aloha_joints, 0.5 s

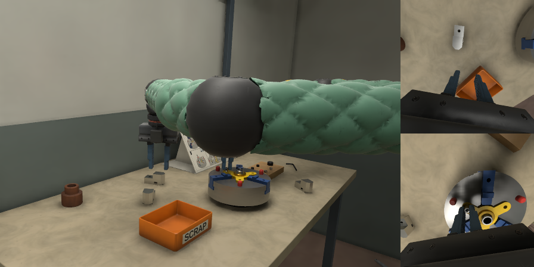R joints 89 19 -94 94 -92 86 -56, 769 94 107, -1 0 -100, -75 -66 1, 11. L joints 92 52 -93 92 91 -88 -19, 850 351 150, 0 0 -100, -87 -50 0, 35. Torso joints 678. Base. Camera 208 1048 451, 57 -80 -21, -81 -59 5
[1.599, 0.904, -1.628, 1.613, 1.581, -1.529, -0.339, 0.31, 1.545, 0.327, -1.637, 1.638, -1.605, 1.495, -0.978, 0.10, 0.678, 0.000, 0.000, 0.000]

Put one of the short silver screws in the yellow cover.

[1.593, 0.904, -1.630, 1.613, 1.577, -1.522, -0.339, 0.31, 1.527, 0.330, -1.625, 1.641, -1.621, 1.497, 0.114, 0.00, 0.684, 0.000, 0.000, 0.000]
